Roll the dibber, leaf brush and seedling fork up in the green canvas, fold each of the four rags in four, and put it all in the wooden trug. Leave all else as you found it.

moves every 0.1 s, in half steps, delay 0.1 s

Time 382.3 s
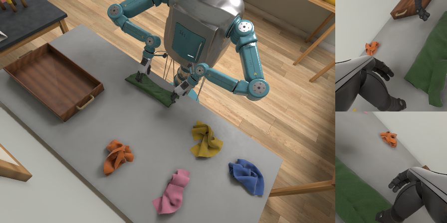C561 R491723427502600504446504416060t515509625i521583626m504583626e447672496 L543722396503600503581496559060t515491625i521415626m504416626e625663375

R533520468495500504500t500502500i500497500 L506500488500508500500
R532522469495500504500t500498500i500500499m500499500e526516461 L508500487498508501500
R530524473t500504500i500497500m500498500 L508500487498510501500
R528526477497498502500t500501500i500499500m500499500 L506500488498512504500
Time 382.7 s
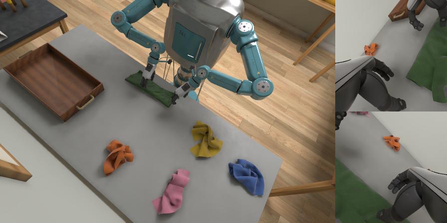C561 R498727421501600501446501416054t515511625i521581625m504580626e452676488 L544722393503600502584497554060t515491625i521415626m504416626e629661375

R524532482i500498500 L504500489498512504500
R520536487t501507499i500494499m500498499 L507500490498512504500
R514536489t500501500i501500500m500501500 L506498491500510503500
R511530492i500501501m500501500 L505500494500508503500
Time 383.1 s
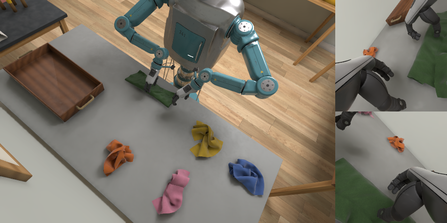C561 R502734417500600500446500416047t515516624i521577625m504578625e457680483 L545722391500600500589500546060t515491625i521415626m504416626e634659376

R506518495 L502500496498506501500
Rt500499500i500501500
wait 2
R501502502t500495500i500506500m500505500
R501504502t500493500i500507500m500507500
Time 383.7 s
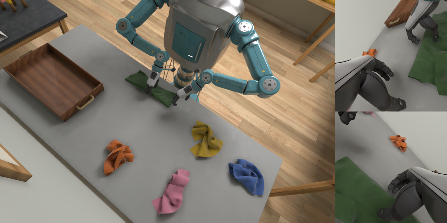C561 R503737416500600500446500416050t515514625i521579625m504579625e459682483 L546722390500600500590501543060t515491625i521415626m504416626e636658376

R501506502500500497500t500495500i500504500m500504500
R501506502t500492500i500507500m500507500
R500508503t500496500i500504500m500504500
R501510502t500492500i500508500m500508500
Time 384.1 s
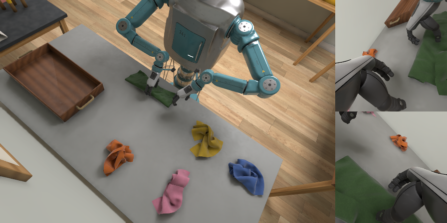C561 R504738416501600500446500416062t515508625i521585626m504586625e459683483 L546722390500600500590501543060t515491625i521415626m504416626e636658376

R501510502t500496500i500503500m500503500
R501510502t500492500i500508500m500508500
R501510502t500495500i500504500m500505500
R501510502t500492500i500508500m500508500e502500496
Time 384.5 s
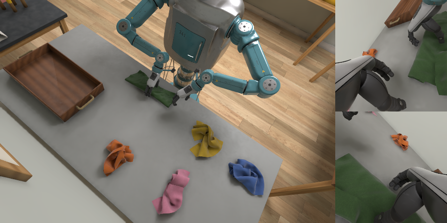C561 R504740417501600500446500416077t515501625i521593626m504592626e460684484 L546722390500600500590501543060t515491625i521415626m504416626e636658376

R501510502t500495500i500504500
R500508500t500493499i500507499m500507500
R500508500
R500508500
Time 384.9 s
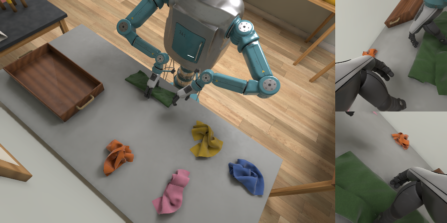C561 R504742417501600500446500416093t515493624i521601626m504601626e460684484 L546722390500600500590500543060t515491625i521415626m504416626e636658376

hold
hold
hold
R501496502t500502501i500498501m500499500
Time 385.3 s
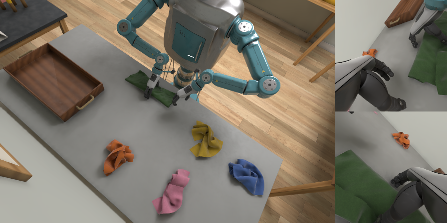C561 R504743417501600500446500416096t515490624i522604625m504604626e460685484 L546722390500600500590501543060t515491625i521415626m504416626e636658376

R501490502501502502500
R500484500
R500482500
R499484498
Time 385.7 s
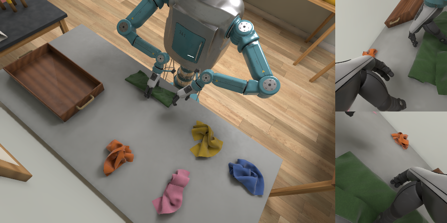C561 R504741417500600500446500416096t515491624i521602625m504603626e460684483 L546722390500600500590501543060t515491625i521415626m504416626e636658376

R499486498498500501500t500503500i500499500m500498500
R500490500t500508500i500493500m500492500
R500494500t500511500i500489500m500489500
Ri500490500m500489500
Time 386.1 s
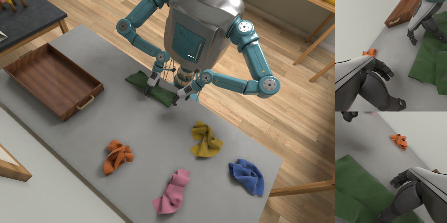C561 R504738417500600500446500416086t515497626i521597626m504598626e460683483 L546722390500600500590501543060t515491625i521415626m504416626e636658376

R500498500t500507499i500491500m500490500
R500498500t500503500i500497500m500495500
Rt500504500i500497500m500496500
R499500498t500504500i500500499m500499500
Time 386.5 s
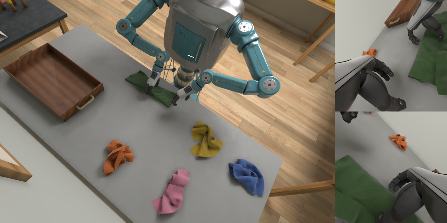C561 R504738417500600500446500416068t515505625i521588626m504588626e459683483 L546722390500600500590501543060t515491625i521415626m504416626e636658376

Rt500501500m500499500
Rt500503500i500499500m500498500
R500498500t499500500m500499500
Rt499500500
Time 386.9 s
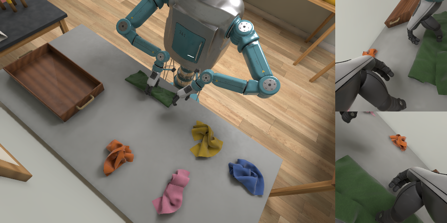C561 R504738417500600500446500416064t515508625i521587625m504586626e459683483 L546722390500600500590501543060t515491625i521415626m504416626e636658376

R499500498t500499500m500501500
hold
hold
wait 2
R500504500
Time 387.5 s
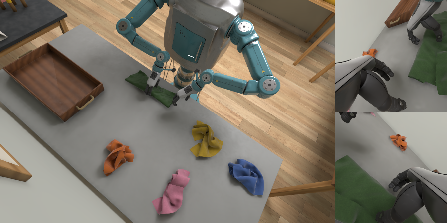C561 R504738417500600500446500416064t515507625i521586626m504586626e459683483 L546722390500600500590501543060t515491625i521415626m504416626e636658376

R500506500
R501508502
R500510500
R500512500
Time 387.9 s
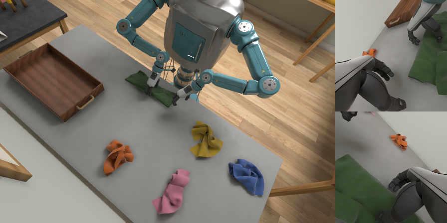C561 R504739417500600500446500416064t515507625i521586626m504586626e460683483 L546722390500600500590501543060t515491625i521415626m504416626e636658376

R500510500498498501500
R500510500
R500512500
R500512500t500501500e502498496
